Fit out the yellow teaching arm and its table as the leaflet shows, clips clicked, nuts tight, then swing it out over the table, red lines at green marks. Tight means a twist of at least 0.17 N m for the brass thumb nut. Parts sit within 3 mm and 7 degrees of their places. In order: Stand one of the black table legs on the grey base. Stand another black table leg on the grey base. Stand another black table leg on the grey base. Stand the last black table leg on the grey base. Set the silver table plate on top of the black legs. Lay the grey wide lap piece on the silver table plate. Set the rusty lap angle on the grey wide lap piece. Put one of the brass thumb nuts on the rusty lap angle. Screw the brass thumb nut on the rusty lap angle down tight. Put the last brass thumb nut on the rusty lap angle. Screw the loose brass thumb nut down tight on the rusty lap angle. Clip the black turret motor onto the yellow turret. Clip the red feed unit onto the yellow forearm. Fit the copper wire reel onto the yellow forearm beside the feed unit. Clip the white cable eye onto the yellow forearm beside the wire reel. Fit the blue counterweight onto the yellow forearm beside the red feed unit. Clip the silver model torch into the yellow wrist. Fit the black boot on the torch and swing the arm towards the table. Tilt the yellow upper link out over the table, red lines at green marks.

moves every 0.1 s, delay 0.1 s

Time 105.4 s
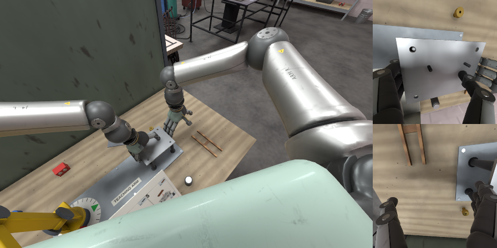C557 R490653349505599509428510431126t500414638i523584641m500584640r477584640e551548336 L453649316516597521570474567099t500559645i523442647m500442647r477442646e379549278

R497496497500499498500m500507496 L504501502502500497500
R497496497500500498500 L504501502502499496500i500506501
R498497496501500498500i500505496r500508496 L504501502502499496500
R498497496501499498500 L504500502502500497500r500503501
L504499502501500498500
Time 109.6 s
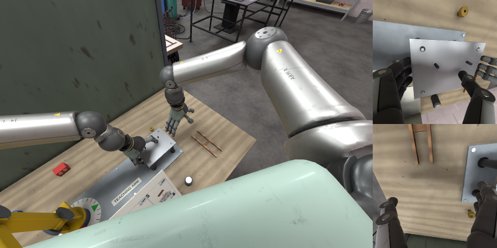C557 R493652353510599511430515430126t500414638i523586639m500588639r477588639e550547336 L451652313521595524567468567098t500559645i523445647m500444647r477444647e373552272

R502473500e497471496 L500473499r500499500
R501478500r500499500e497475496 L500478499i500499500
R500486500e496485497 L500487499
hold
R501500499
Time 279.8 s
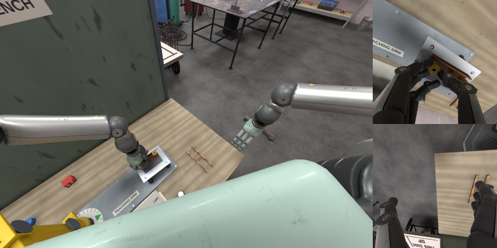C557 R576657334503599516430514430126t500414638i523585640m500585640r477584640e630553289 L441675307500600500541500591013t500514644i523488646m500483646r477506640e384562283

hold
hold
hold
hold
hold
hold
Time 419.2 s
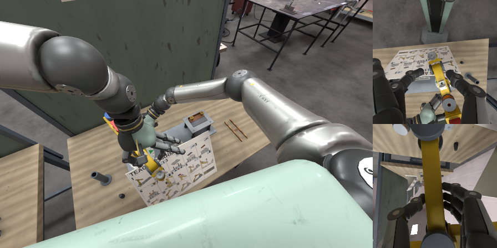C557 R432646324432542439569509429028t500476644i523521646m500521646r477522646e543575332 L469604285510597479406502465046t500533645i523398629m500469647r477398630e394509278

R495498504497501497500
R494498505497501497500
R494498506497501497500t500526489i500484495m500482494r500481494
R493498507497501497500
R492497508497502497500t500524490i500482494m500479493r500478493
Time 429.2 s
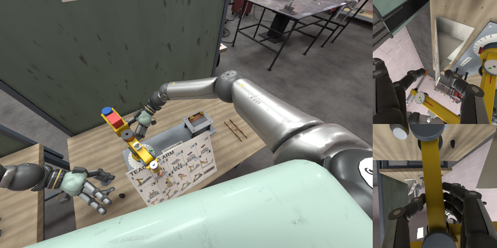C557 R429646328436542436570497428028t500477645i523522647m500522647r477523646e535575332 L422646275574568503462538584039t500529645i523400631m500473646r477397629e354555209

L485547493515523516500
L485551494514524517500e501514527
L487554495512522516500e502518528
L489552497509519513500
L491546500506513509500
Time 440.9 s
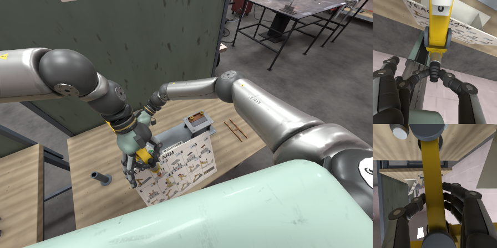C557 R429646327436542436570496428028t500477645i523522646m500522646r477523646e534575331 L470609284527591469571503570013t500515644i523422645m500484646r477423645e382532278

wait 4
Rt500513496i500491497m500491497r500490497
Rt500501500i500499500m500499500r500499500
R501499499t500499500i500501500m500501500r500501500
hold
Rt500499500m500500499r500500499
Ri500501500m500501500r500501500
Rt500495500i500505500m500504500r500504500
Rt500490500i500509500m500509500r500509500
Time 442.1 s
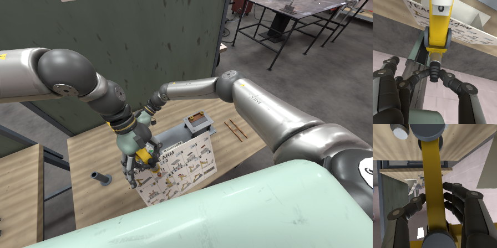C557 R429646327436542436569497428033t500474645i523525647m500525647r477526646e535575331 L470608284527591468571503570013t500515644i523422645m500484646r477423645e382532278

Rt500489500i500511500m500511500r500511500
Rt500488500i500511500m500511500r500511500
Rt500490500i500509500m500509500r500509500
Rr500505500
hold
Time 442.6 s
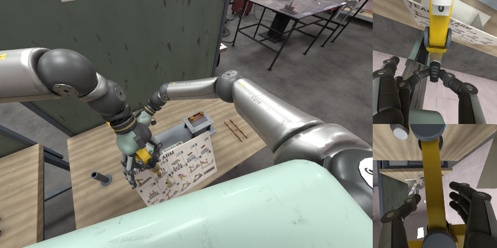C557 R429646327436542436569497428061t500460645i523539647m500539647r477540646e535575331 L470608284527591468572503570013t500515644i523422645m500484646r477423645e382532278

R501499499
hold
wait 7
R506496503
R515490512
R526483518
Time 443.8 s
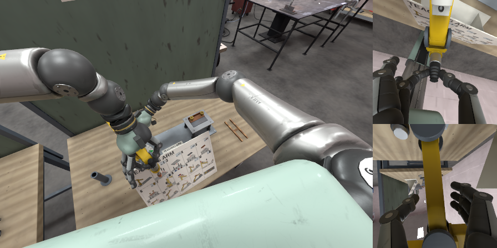C557 R430646328436542436570497428065t500457645i523540647m500541647r477540646e536574331 L470608284527591468572503570013t500515644i523422645m500484646r477423645e382532278

R536476517
R544475508500501501500
R551476494499502501500
R555479483499502501500
R557480480500502501500
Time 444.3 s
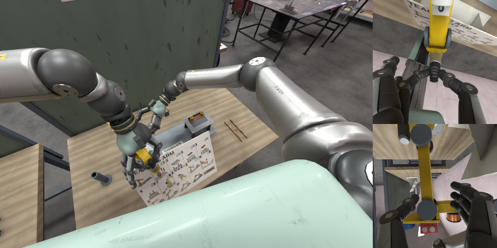C557 R450635333434542437568497427065t500457645i523540647m500541647r477540646e557566335 L470608284527591468572503570013t500515644i523422645m500484646r477423645e382532278

R555481479500502502500
R555482477499502502500e558486484
R554483476
R554484475499501501500
R554485473499502501500
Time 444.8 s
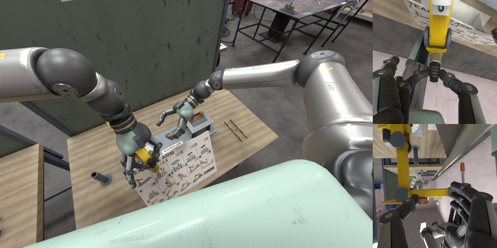C557 R479624322430540440564499424066t500457645i523540647m500541647r477540646e592558327 L470608284527591468571503570013t500515644i523422645m500484646r477423645e381532278

R554486471
R552487469500500501500
R550488468
R549489468499497499500
R547492470500494497500
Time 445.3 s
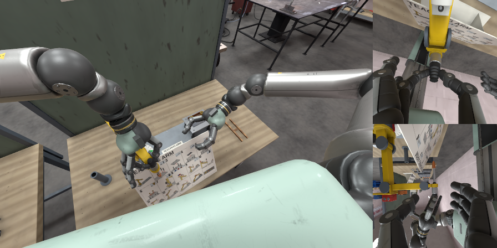C557 R508617306428539443562500422066t500457645i523541647m500541647r477541646e620553305 L470608284527591468571503570013t500515644i523422645m500484646r477423645e381532278

R543494476500493496500
R539496484500494497500
R531498490500495498500
R524500492
R515500495
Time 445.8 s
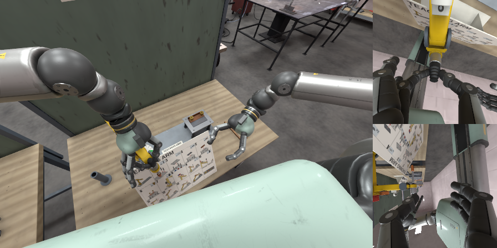C557 R530614295435542437568497427066t500457645i523541647m500541647r477541646e630552290 L470608284527591468571503570013t500515644i523422645m500484646r477423645e381532278

R506500497
hold
hold
R499499499
hold
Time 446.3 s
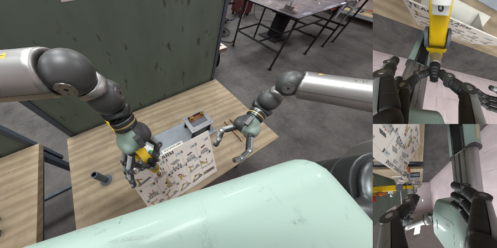C557 R534614294436542436569497428066t500457645i523541647m500541647r477541646e631552288 L470608284527591468571503570013t500515644i523422645m500484646r477423645e381532278

L500497499
L501493501499498498500
L501489505497497495500
L503486509497495494500e492499493
L505485512497493494500
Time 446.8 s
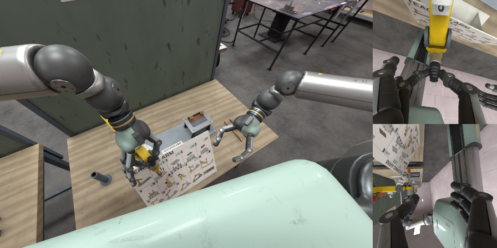C557 R534614294436542436569497428066t500457645i523541647m500541647r477541646e631552288 L470606286531589467570502571013t500515644i523422645m500484646r477423645e380532277

L506484516497491494500
L508484520497489494500
L509486523497487495500
L509487525498486496500
L510489527499484497500
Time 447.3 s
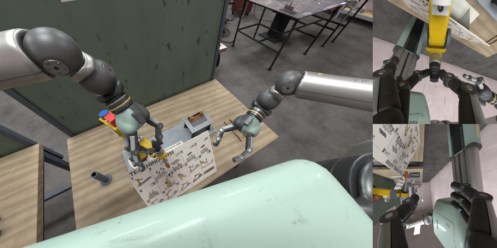C557 R534614294436542436569497428066t500457645i523541647m500541647r477541646e631552288 L474598296546583469556500583013t500515644i523422645m500484646r477423645e378534276

L511493530500482498500
L511497531500481499500
L510498533500481499500
L508499534501481500500
L505499534501480500500
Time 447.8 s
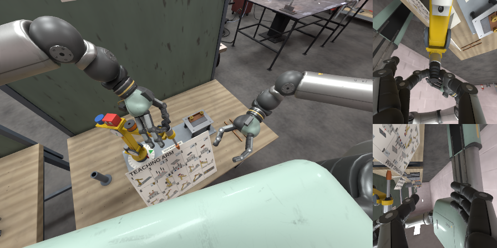C557 R534614294436542436569497428066t500457645i523541647m500541647r477541646e631552288 L481595314557581484526501597013t500515644i523422645m500484646r477423645e379537278

L502499535501480500500
L500500535501480500500e503501504
L497500534501480500500
L494499534501480500500
L492499534501480500500
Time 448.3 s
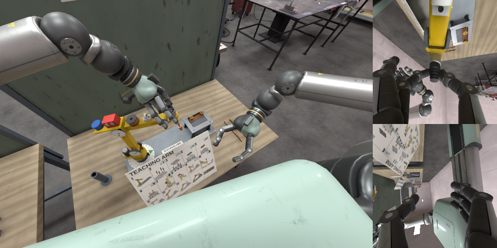C557 R534614294436542436569497428066t500457645i523541647m500541647r477541646e631552288 L482595334558581506489500599014t500515644i523422645m500484646r477423645e382538281

L489500533501481500500
L488499529501482500500
L487499525501484500500
L487495516502489498500
L487491506503493495500
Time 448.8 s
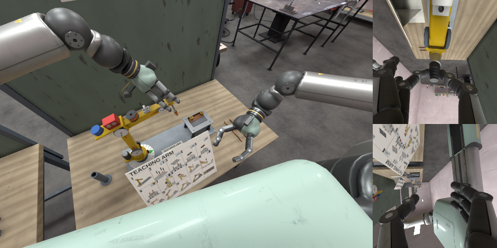C557 R534614294436542436569497428066t500457645i523541647m500541647r477541646e631552288 L476595352553581526456500590014t500515644i523422645m500484646r477423645e383540282

L487488497505496494500
L486487492505499493500
L486487490505500492500
L485489490505500492500
L486491490505500493500
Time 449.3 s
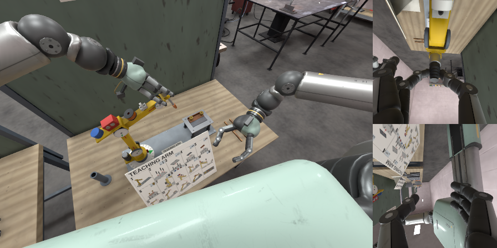C557 R534614294436542436569497428066t500457645i523541647m500541647r477541646e630552288 L470590353560572535450500587014t500516644i523422645m500484646r477423645e374544274

L487490490505500493500e484507479
L487491490504500493500e485507479
L487492490504500493500e486509479
L486493490505500492500e486510476
L485495490505501492500e486510477
